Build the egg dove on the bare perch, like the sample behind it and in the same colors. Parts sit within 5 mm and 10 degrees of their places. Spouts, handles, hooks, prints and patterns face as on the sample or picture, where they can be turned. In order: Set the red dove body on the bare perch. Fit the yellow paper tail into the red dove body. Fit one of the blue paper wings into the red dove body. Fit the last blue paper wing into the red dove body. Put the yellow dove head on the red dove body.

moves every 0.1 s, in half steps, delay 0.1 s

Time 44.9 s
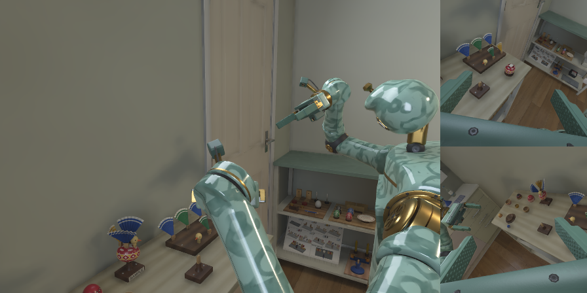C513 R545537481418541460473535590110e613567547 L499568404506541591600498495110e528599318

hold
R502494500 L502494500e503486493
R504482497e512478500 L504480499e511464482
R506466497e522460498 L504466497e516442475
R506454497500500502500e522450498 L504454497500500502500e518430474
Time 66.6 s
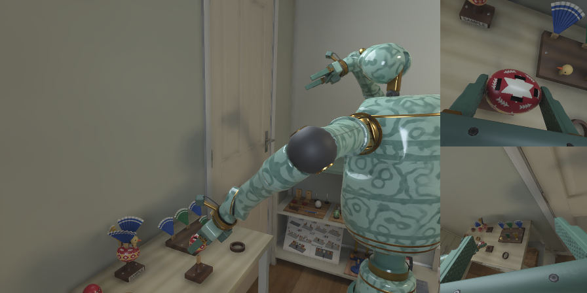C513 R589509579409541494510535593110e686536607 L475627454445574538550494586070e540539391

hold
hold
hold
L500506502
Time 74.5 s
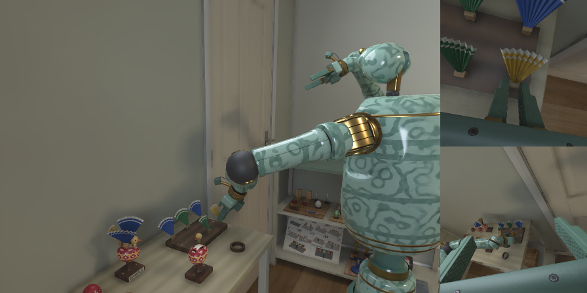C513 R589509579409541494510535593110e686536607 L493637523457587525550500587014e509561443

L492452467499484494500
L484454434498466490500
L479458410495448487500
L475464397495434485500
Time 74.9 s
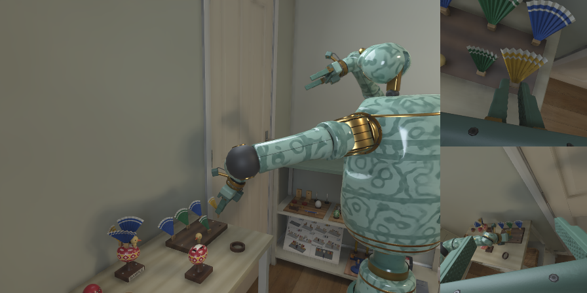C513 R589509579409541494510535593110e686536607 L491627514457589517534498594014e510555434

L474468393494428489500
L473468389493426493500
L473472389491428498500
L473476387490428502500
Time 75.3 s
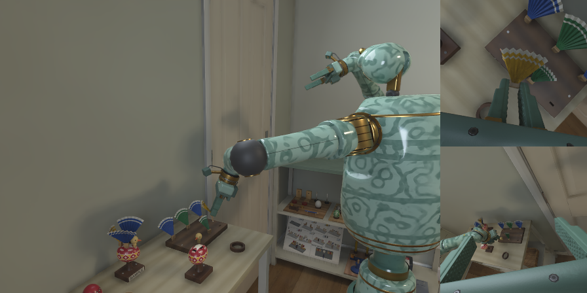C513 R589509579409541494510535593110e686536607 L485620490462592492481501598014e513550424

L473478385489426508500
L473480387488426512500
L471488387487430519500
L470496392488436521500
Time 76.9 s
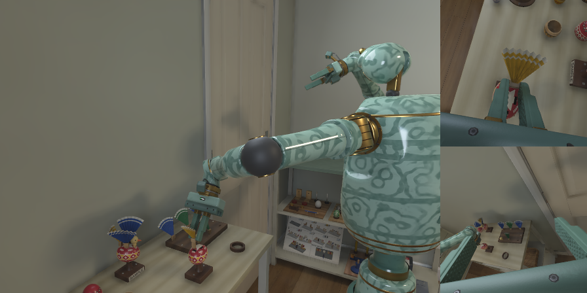C513 R589509579409541494510535593110e686536607 L475620449471582451414500550014e518548415

L502512500
L500512500
L500510500
L500510500
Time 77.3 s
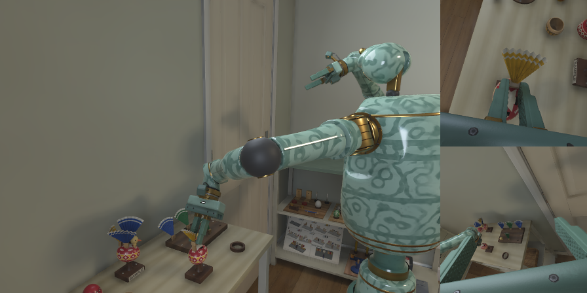C513 R589509579409541494510535593110e686536607 L475623449471582451414500550014e517548415

L500510500
L500512500502500500500
L500512498
L500512498
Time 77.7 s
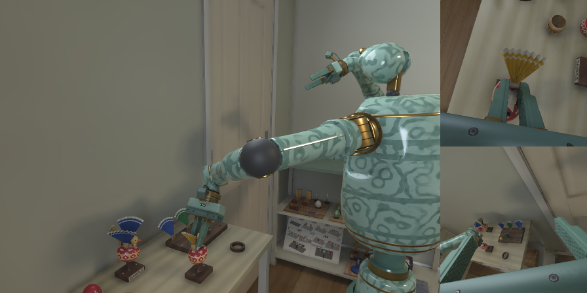C513 R589509579409541494510535593110e686536607 L475625449471583452414499550014e517549416

L500510500
L500506500
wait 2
L500502500
L500500500500500500510
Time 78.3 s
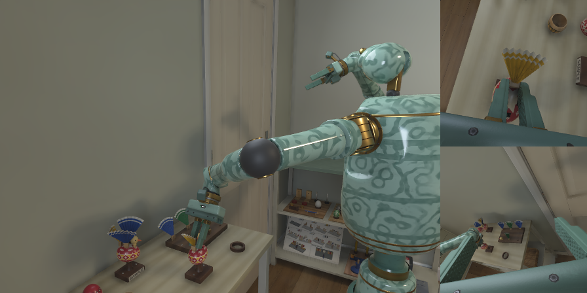C513 R589509579409541494510535593110e686536607 L475625449471582451414499550014e517549416

L500500500500500500509
L500500500
hold
hold
hold
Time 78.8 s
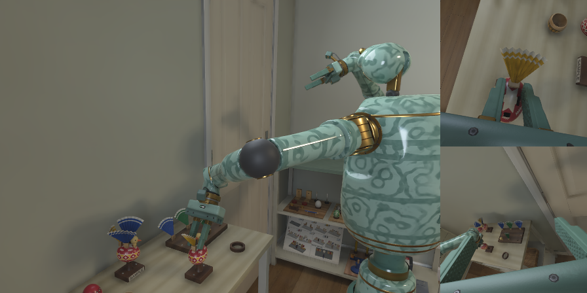C513 R589509579409541494510535593110e686536607 L475625449471582451414499550023e517549416

hold
L503490506
L505482515502498502500
L497482539516480507500
L483488560528460511505
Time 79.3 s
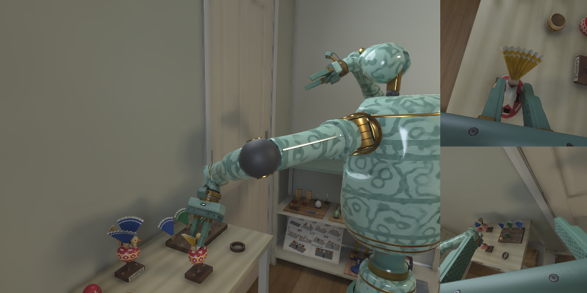C513 R589509579409541494510535593110e686536607 L475623453472584454411495545023e516549417

L471496573537442513500e479500541
L466502578541432515512
L464504578543428514500
L465508576542424508509
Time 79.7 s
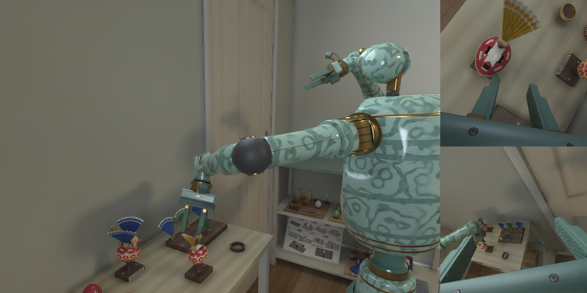C513 R589509579409541494510535593110e686536607 L468623468480592467402480501038e512550427

L463510574540424505500
L461512574537424501503
L461514574534422498500
L462516570531424494500
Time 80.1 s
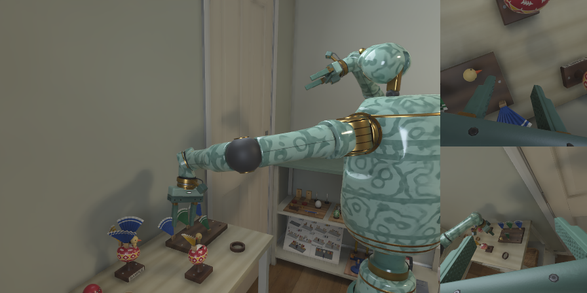C513 R589509579409541494510535593110e686536607 L460625485492599487421486441050e508553440

L468518557523442494500
L475520539513464495500
L487516519506484499500
L497508505
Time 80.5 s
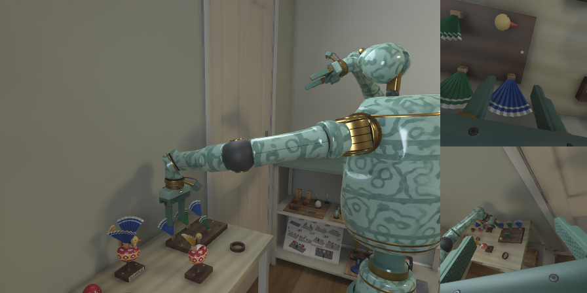C513 R589509579409541494510535593110e686536607 L453629496499600500449499414050e507556451

hold
hold
hold
hold
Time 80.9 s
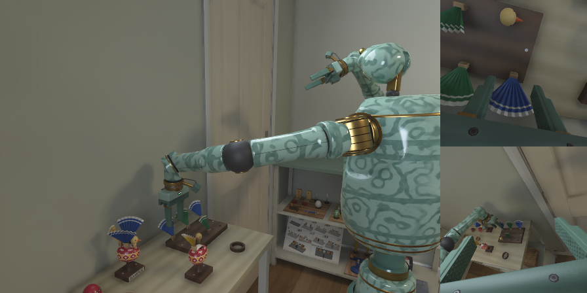C513 R589509579409541494510535593110e686536607 L453630496498600500449499414050e508556451

L500506498502500500495
L500516498502500500481
L500530500
L500540498500498500493
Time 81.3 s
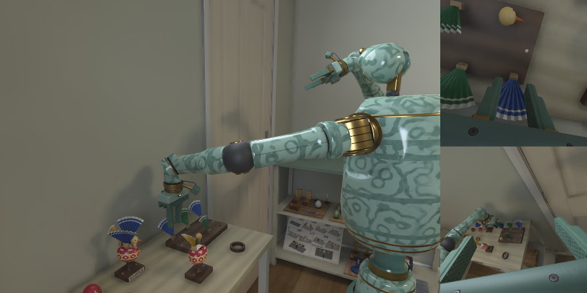C513 R589509579409541494510535593110e686536607 L453635496498600501449500414024e508558452

L502546498
L502544498
L500532498
L500518500
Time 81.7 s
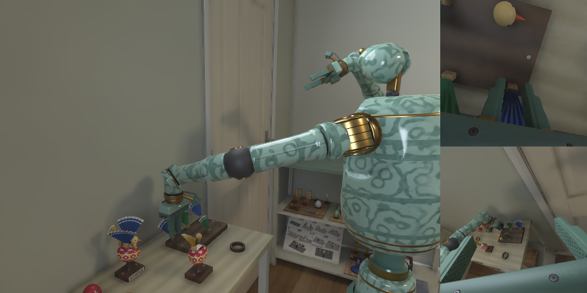C513 R589509579409541494510535593110e686536607 L453643496499600501450500414024e509563455

L502508500
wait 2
L500498500500500500476
hold
L500500500
hold
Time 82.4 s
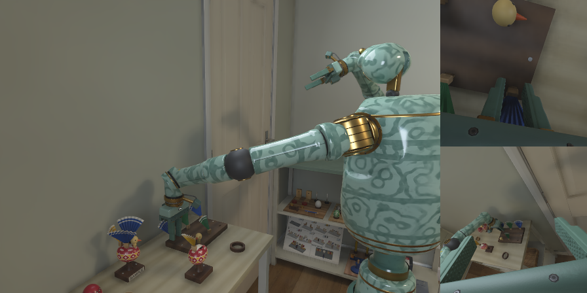C513 R589509579409541494510535593110e686536607 L453644496498600501450500414024e509564456

hold
hold
hold
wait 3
L500492500
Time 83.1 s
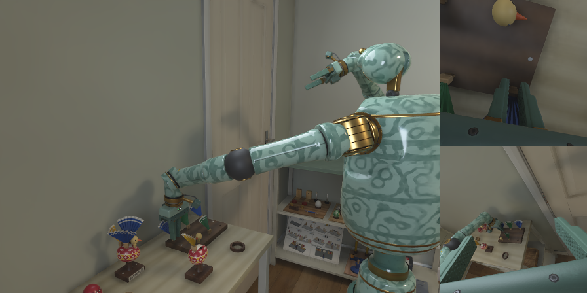C513 R589509579409541494510535593110e686536607 L453644496498600501450500414014e509564456

L500484500
L500472500
L500464498
L500456498e495474487
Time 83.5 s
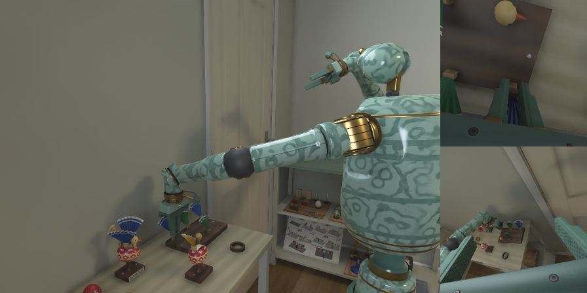C513 R589509579409541494510535593110e686536607 L453637496498600501450500414014e508561453

L500450500500506500500e495470487
L505444493498530498500
L510442486498560498500
L514448477498578498500
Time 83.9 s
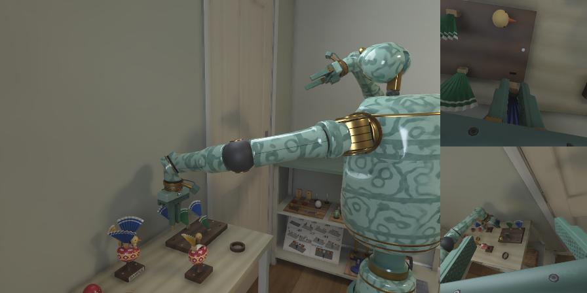C513 R589509579409541494510535593110e686536607 L454625494499600501425499434014e508555448

L519458472497584496500
L522466467497588496500
L526474463497588496500
L527480458499590496500
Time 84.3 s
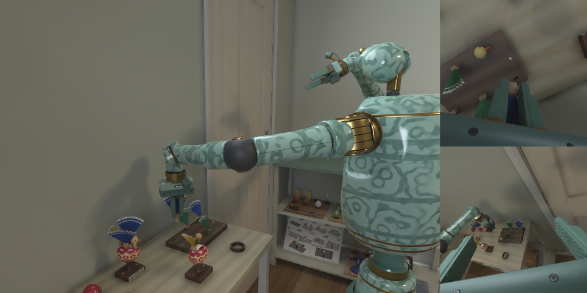C513 R589509579409541494510535593110e686536607 L459618486501600498400501495014e509552438

L526482456499588496500
L528486456499588496500
L528490456499588496500
L528492456501590496500
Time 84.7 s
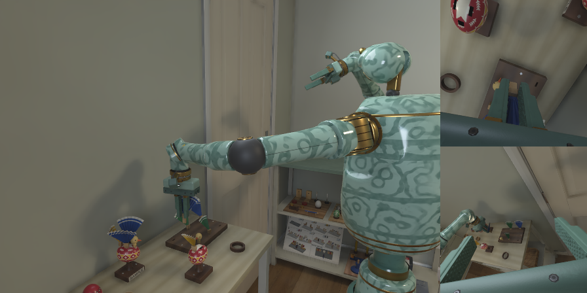C513 R589509579409541494510535593110e686536607 L465615477502600497419503559014e512550427

L528494456501590494500
L528496454501588494500
L528498454501588494500
L528500454503588493500
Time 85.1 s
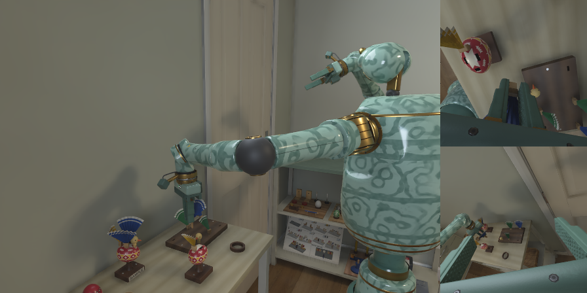C513 R589509579409541494510535593110e686536607 L471615468504600496467505594014e516547417

L526502454503590493500
L524504453503588493500
L524506455503584493500
L519508458503564495500
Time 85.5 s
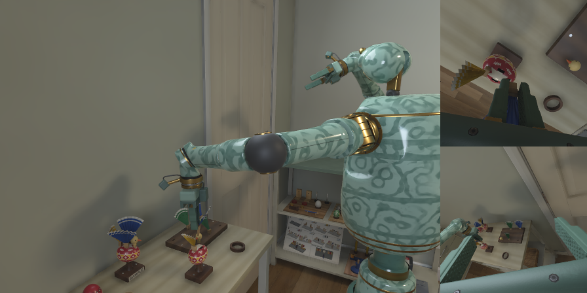C513 R589509579409541494510535593110e686536607 L477616457506600494538503592014e521544410

L511508463502540498500
L504508479502520498500
L501506492
hold
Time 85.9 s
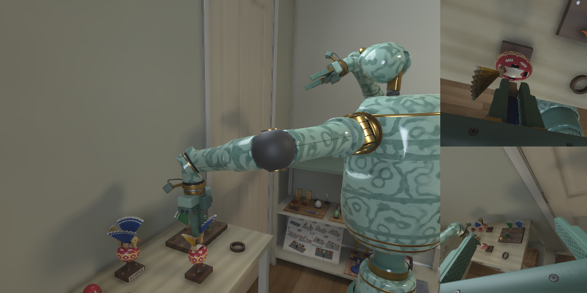C513 R589509579409541494510535593110e686536607 L477618453507600495550501586014e523542407

hold
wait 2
L500504500
L500508498502502500500
L499510496
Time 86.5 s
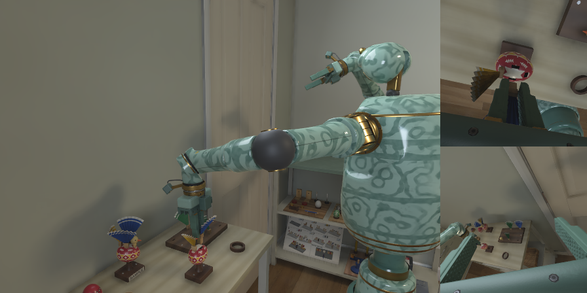C513 R589509579409541494510535593110e686536607 L477618453507600495550501586014e523542407

L502510498502500500500
L502510500
L500510500500502500500
L500510502
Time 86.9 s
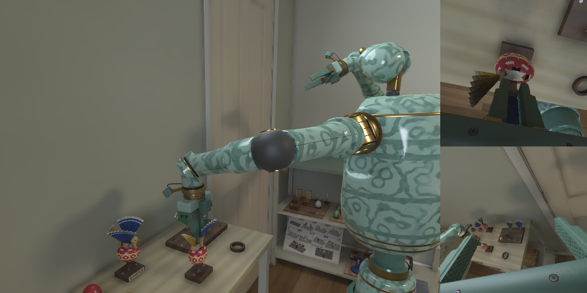C513 R589509579409541494510535593110e686536607 L477621452507600496551500586014e522542407

L502510500498504502500
L500514500
L500512500500504500500
hold
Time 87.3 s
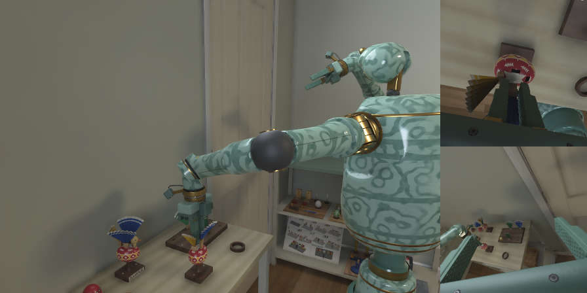C513 R590509579409541494510535593110e686536607 L477622452506600495553501585014e522543408

hold
L500506500
hold
L500504500
L500500500
L500498500500500500510
L500498500500500500505
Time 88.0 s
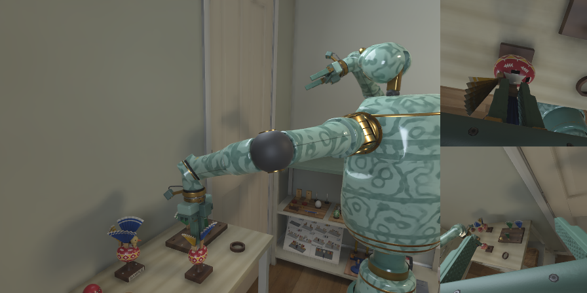C513 R589509579409541494510535593110e686536607 L477622453506600494554501584024e522543408

hold
hold
L500494500505498505500
L498482500513494514500
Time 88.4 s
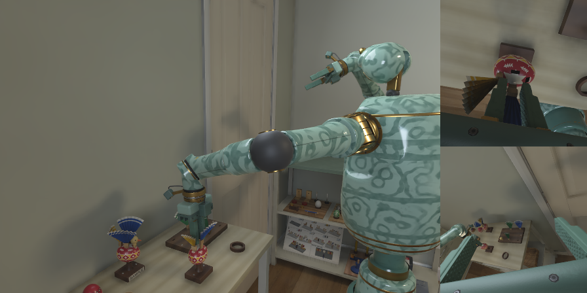C513 R589509579409541494510535593110e686536607 L477622453505600496553501585019e523542407

L501478506513492516500
L509486517508496509500
L512500520
L506514511
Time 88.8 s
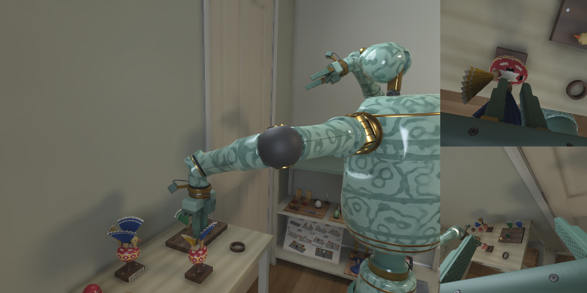C513 R589509579409541494510535593110e686536607 L479620456497600502551499586019e525540404

L502522502
L502524498
L502526498
L500518498
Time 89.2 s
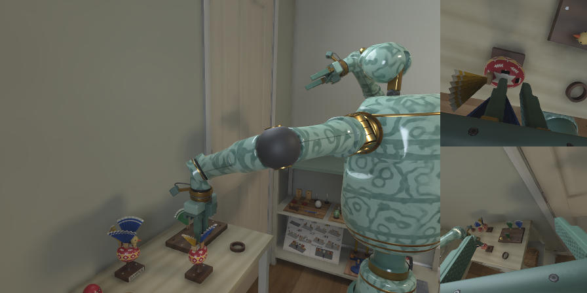C513 R590509579409541494510535593110e686536607 L479623456497600502551500586019e524541405

hold
hold
hold
L500498498
L501484504502496500500
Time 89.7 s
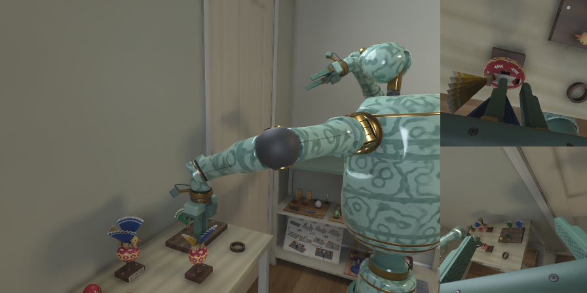C513 R589509579409541494510535593110e686536607 L479623456498600502551500586019e525541405

L501480528502478500500
L502484555500456498500
L503492569500438498500
L501498569502424498503
